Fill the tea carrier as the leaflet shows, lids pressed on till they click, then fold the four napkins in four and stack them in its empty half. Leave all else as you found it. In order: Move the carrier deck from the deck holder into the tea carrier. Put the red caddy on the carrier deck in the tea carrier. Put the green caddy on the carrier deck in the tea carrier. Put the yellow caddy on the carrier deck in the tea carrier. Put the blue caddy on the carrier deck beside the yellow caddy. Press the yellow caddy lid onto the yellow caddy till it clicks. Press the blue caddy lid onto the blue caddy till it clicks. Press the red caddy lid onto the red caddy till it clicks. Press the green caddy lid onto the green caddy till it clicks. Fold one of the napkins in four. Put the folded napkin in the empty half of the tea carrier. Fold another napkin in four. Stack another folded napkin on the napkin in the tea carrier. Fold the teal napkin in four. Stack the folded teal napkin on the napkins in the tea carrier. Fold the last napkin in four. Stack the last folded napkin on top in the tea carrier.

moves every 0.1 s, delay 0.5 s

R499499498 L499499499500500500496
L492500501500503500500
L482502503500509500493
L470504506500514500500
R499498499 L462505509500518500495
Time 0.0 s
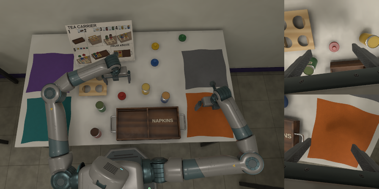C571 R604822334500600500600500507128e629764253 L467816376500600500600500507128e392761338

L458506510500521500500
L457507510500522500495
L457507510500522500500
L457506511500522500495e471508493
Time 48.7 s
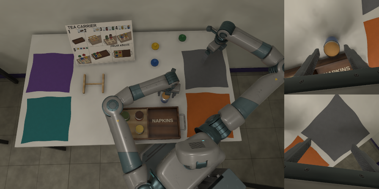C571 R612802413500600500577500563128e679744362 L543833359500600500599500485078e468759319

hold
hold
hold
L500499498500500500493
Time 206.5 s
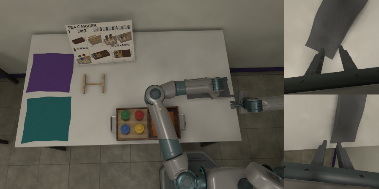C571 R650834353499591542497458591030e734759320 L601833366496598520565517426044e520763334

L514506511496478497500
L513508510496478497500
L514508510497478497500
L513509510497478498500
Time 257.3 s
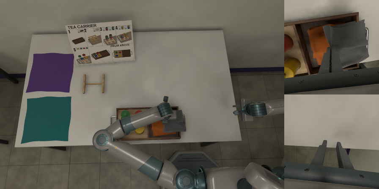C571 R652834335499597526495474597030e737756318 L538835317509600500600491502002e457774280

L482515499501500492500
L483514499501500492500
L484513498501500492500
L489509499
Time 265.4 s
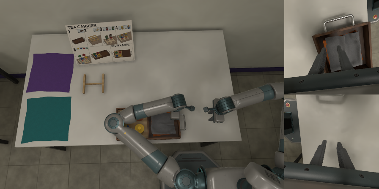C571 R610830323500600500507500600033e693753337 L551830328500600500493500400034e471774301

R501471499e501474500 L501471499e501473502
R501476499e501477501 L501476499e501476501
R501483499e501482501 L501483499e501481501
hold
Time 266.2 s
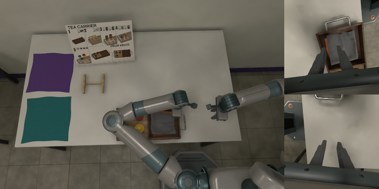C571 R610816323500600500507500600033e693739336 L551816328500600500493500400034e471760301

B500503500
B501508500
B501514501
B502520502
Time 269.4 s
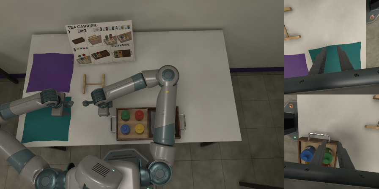C571 R450814329500600500500500600033e536737349 L390814329500600500500500400034e317757297

B504551504
B504547503
B504542503
B504538503
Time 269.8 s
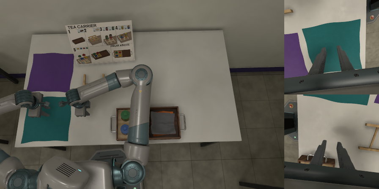C571 R421814329500600500498500600033e506737350 L361814328500600500502500400034e287757295

B503533503
B502529502
B502524502
B502519501
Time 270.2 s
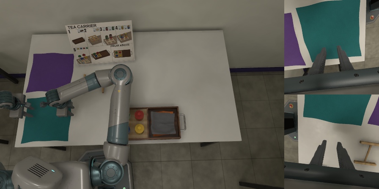C571 R398814329500600500497500600033e482737350 L338814327500600500503500400034e264757293

B501513501
B501508500
hold
hold
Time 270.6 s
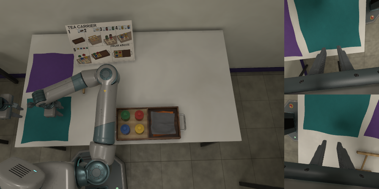C571 R383814328500600500497500600033e466737351 L323814327500600500504500400034e248757292

hold
hold
hold
R500511499 L500511498
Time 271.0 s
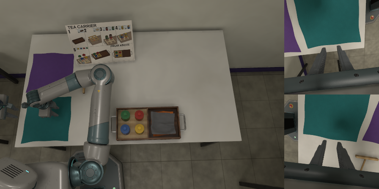C571 R377814328500600500496500600033e459737351 L318814326500600500504500400034e242757291

R501525499 L501524498
R502540498 L501540497
R502550498 L501550497
R502555497 L500555497
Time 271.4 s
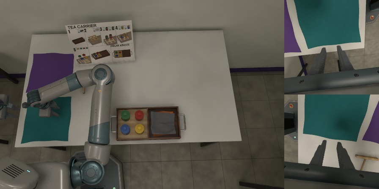C571 R378814328500600500496500600033e459737351 L318814326500600500504500400034e242757291

R501558497 L500557496
R501557497 L500557496
R501555498e496538501 L501555496e501522496
R501546498e497531500 L501546497e503522497
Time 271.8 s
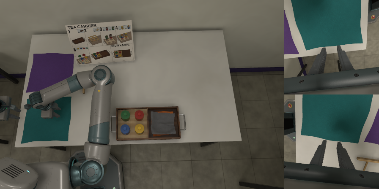C571 R378822328500600500496500600033e458741352 L318822326500600500504500400034e241761291

R501535499e497524499 L501535498
R501524498e498518499 L501524498
R501516499e499513499 L501516498
R502510499e502507500 L501509499
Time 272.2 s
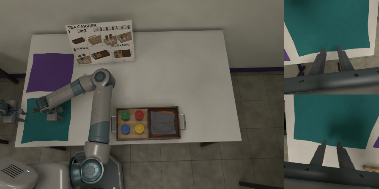C571 R378841328501600500496500600033e457754353 L318841325500600500504500400034e241771289

hold
L501501500500500500497
L501501500500500500496
hold
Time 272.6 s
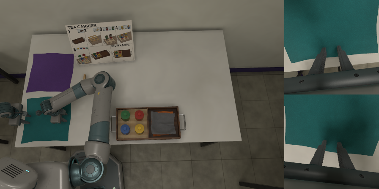C571 R378852328500600500496500600033e455763353 L317853325500600500504500400034e242777288

L501501500500500500503
hold
L501501499
hold
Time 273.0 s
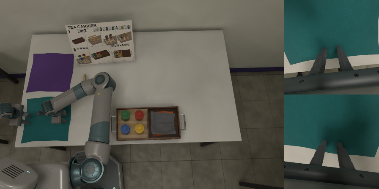C571 R378854327500600500496500600033e455764353 L318854325500600500504500400031e242778287

hold
R501501499500500500494 L501501499500500500494
hold
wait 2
R501501500500500500495 L501501499500500500494
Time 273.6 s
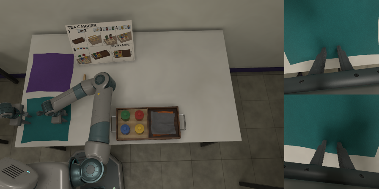C571 R378854327500600500496500600033e455764353 L318854325500600500504500400033e242778288

hold
hold
hold
hold
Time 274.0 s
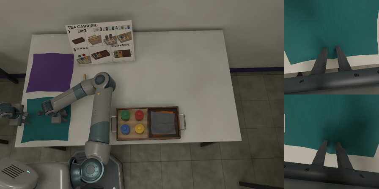C571 R378854327500600500496500600028e455764353 L318854325500600500504500400028e242778288

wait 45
R501501499500500500494 L501501499500500500494
hold
hold
hold
R501501499500500500494 L501501499500500500495
hold
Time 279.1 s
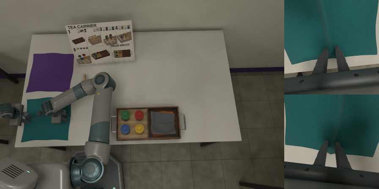C571 R378854328500600500496500600023e455764353 L318854325500600500504500400022e242778288

L500501499500500500497
hold
R501501500500500500497 L500501499500500500497
R501501500500500500497
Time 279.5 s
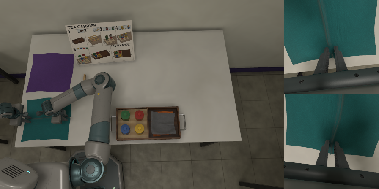C571 R378854328500600500496500600017e455764353 L318854325500600500504500400017e242778288

R501501499500500500497 L501501499500499501504
hold
L501501499500500500495
hold
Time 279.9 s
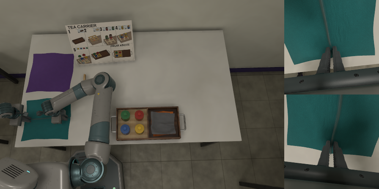C571 R378854327500600500496500600011e455764353 L318854325500600500504500400008e242778287

hold
hold
hold
hold
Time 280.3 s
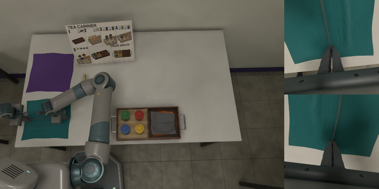C571 R378854328500600500496500600002e455764353 L318854325500600500504500400005e242778288

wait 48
R501492499 L501492498
R501482499 L501482498
R501471498 L501471498
R502465497 L501465497
R502462495 L501462495
R501461493 L501461493
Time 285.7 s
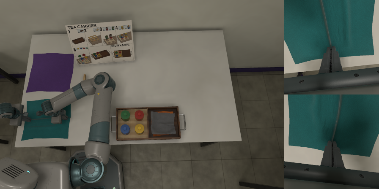C571 R378854327500600500496500600002e455764353 L318854325500600501504501400002e242778287

R501461491 L501461491
R502461488 L501460488
R502461485 L501460485
R502460482e498471498 L502460482
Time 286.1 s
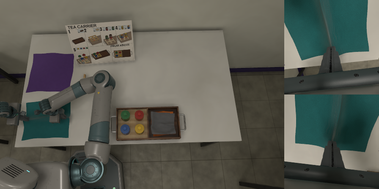C571 R378846327500600500496500600002e456760353 L318846324500600501504501400002e241775288

R502460480e496469497 L502461481
R502461480 L502461480
R502464481 L502463481
R502468483 L502467482
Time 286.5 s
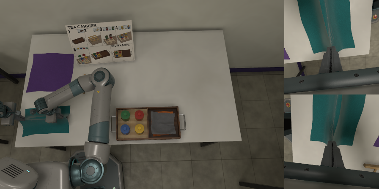C571 R378833324500600500496500600002e456751353 L318833322500600501504501400002e240769287

R502478488 L501477488
L501488493
hold
R501498499
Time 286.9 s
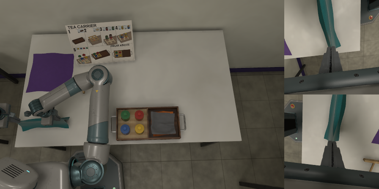C571 R378821319500600500496500600002e455742352 L318821316500600501504501400002e239762287

hold
hold
hold
hold
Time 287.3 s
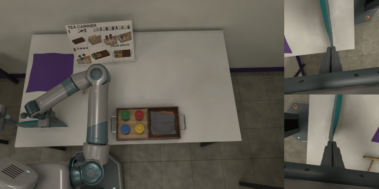C571 R378814315500600500496500600002e454736351 L318814312500600501504501400002e238758286

hold
hold
hold
hold
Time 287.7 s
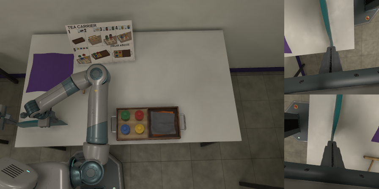C571 R378814315500600500496500600002e454735351 L318814312500600500504500400002e238758286

hold
hold
hold
hold
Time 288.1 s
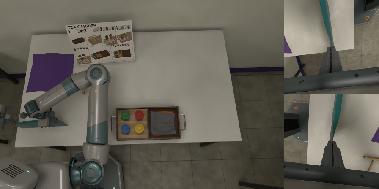C571 R378814315500600500496500600002e454735351 L318814312500600500504500400002e238758286

hold
hold
hold
hold
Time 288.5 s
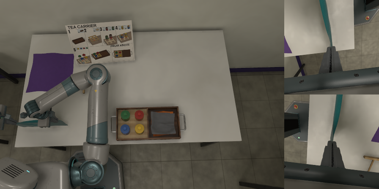C571 R378814315500600500496500600002e454735351 L318814312500600500504500400002e238758286

R501502507 L501502507e502498503
R501506515 L500505515e504502505
R501509522499500500500 L500508523499500500500e505504508
R500512526498500500500 L500510526498500500500
R500513528497500500500 L500512528497500500500
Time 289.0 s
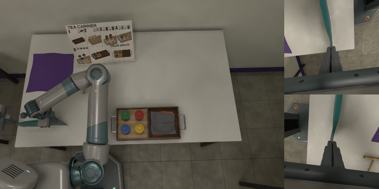C571 R378814315500600500496500600002e454735351 L318814312500600500504500400002e238758286

R500513528496500500500 L500513528496500501500
R500513528495500500500 L499513528495500500500
R500514528495500500500 L499513528495500500500
R500514527494500500500 L500514527495500500500
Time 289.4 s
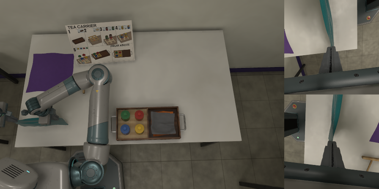C571 R378816320500600499496501600002e456737351 L318816317500600499504499400002e239758287

R500515526494500500500 L500516526494500500500
R500517525493500500500 L500517525493500500500
R500519524492500500500 L500518524492500500500
R500520523491500500500 L500519523491500500500
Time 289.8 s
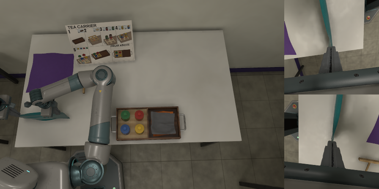C571 R378820329501600494496506600002e459742352 L317820327500600494504494400002e242761292

R500520522490500500500 L500520522490500500500
R500520521490500500500 L500520521490500500500
R500520521490500500500 L500520521490500500500
R500520520490500500500 L500520520491500500500
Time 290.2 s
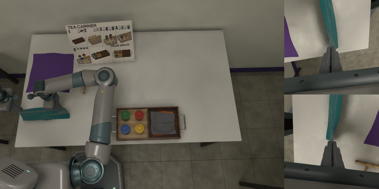C571 R377825338501599486496514599002e461748352 L317825335501599486504486401002e246764297

R500520519491500500500e490519500 L500519519491500500500
R500519518491500500500 L500518518491500500500
R500518517492500500500 L500517517492500500500
R500516516493500500500 L500517516493500500500
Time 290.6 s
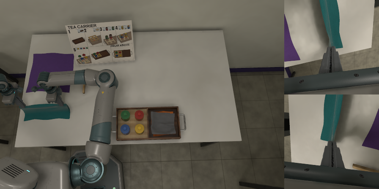C571 R377832345501597475496525597002e460756353 L317832343501597475504475403002e251767303

R500516515493500500500 L500516515493500500500
R500516514493500500500 L500516514493500500500
R500516515493500500500 L500515514493500500500e524505518
R501516514493500499500 L500515514493500500500e525502518
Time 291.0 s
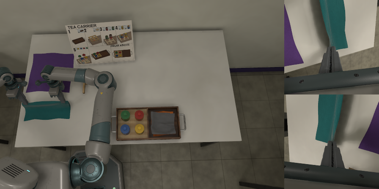C571 R377839352502593464496536593002e458763353 L317839349502593464504464407002e258771309

R500515514494500499500 L500515514494500500500e527498521
R501515514494500499500 L500515515494500500500e528500519
R500514513494500500500 L501514514495500500500
R501510509 L500509509496500500500
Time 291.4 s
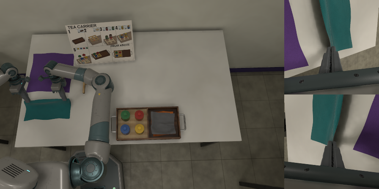C571 R377844357502590457496543590002e453768352 L316844354502590456504456410002e264775314

hold
hold
L501499499
hold
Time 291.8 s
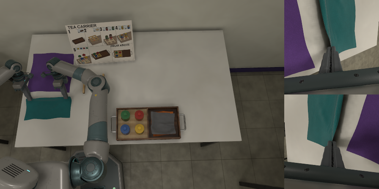C571 R376849362502586450497550586002e447773352 L316850359502586449503449414002e272775320

hold
R501498498500500500508 L501498498500500500510
R501497496500500500518 L501497496500500500518
R501495494 L501496494
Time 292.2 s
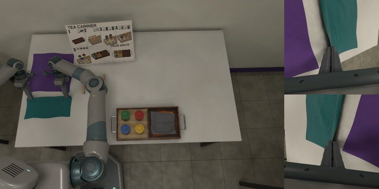C571 R376852364502585447496553585002e443776351 L316851361502585447503447415002e276776322

R501495493500500500510 L501495493500500500510
R501495493 L501495493
R501496494 L501496494
hold
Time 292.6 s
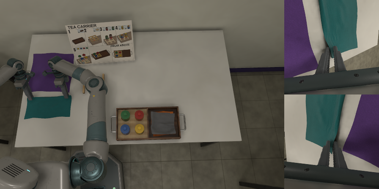C571 R376851364502585447497553585020e443776351 L316851361502585447503447415020e276776322

L501497497
hold
hold
hold
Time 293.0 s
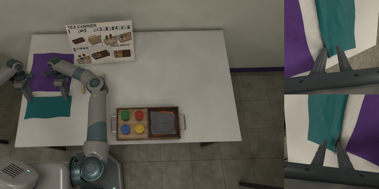C571 R376850362502585447497553585030e445775351 L316850359502585447503447415030e275775321

hold
R501497504 L500497505
R501495510 L500495511
R500492516 L500492516
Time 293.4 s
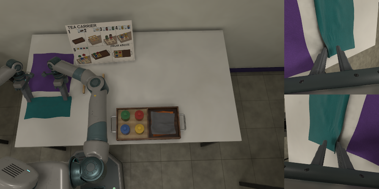C571 R376850361502585447497553585030e445775351 L316850359502585447503447415030e274775321

R500489519502500500500 L500489519502500501500
R500482519507500500500e494483502 L500482519507500501500
R500475518513500501500e507473504 L500474518513500501500
R500468516518500501500 L500467518518500501500
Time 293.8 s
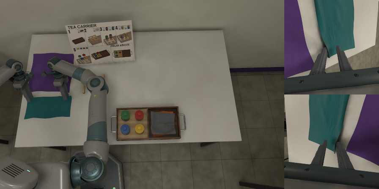C571 R376850362502585447497553585030e445775351 L316850359503585447503447415030e274775321

R500465514520501501500 L500465519521500501500
R499468512519502501500 L500470527521501501500
R498474509516503500503 L498478536519501501500
R497483505512505500500 L497488545516501500500e507489505
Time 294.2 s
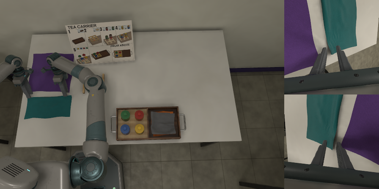C571 R376846369502587450497550587030e442773352 L316846366502587450504450413030e278773323

R496491501509506499500 L496496549513501500503e517493512
R497495499506507499500 L496501551512502500500
R497497497505507499504 L496502551511502501500
R497497498505506499500 L496503551511502501500
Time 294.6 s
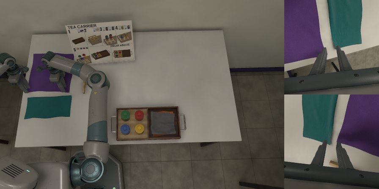C571 R376836373501595470497531595030e449761353 L316836373501596470504470405030e271766320

R496497497505506499500 L497503551511501501500
R496497497504506499500 L496503548511501501500
R497497497504505499500 L497503542510501500500
R499498498503504500500 L498502529
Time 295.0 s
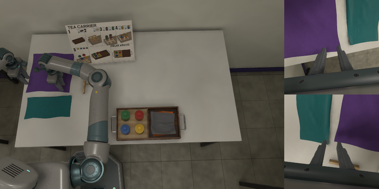C571 R374833374501598479504521598037e451756353 L314835389501599484502484401033e274763323

hold
hold
R500499499500500500500
hold
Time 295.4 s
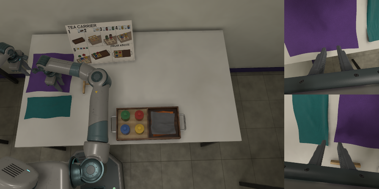C571 R373832374501599484511516598037e452755353 L313836405500600495501495400033e282763327

hold
R496499494501506499503
R492500490501512499505e492495500
R488500486502518498500e490495500
